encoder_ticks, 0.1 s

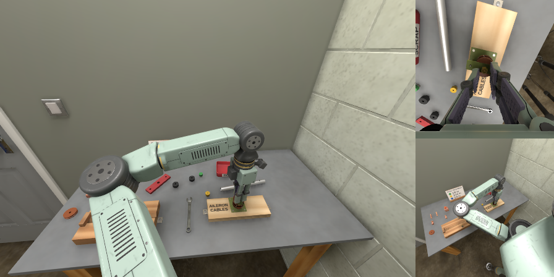R joints -45 99 75 120 75 98 -5, 611 -112 92, 0 0 -100, -95 -30 0, 20. Torso joints 599. Base. Camera 246 0 548, 86 0 -51, 0 -100 0
1534,3176,2904,3416,2897,3162,1991,20,599,0,0,2048

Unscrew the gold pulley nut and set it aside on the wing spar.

1534,3181,2908,3413,2896,3156,2306,20,599,0,0,2048
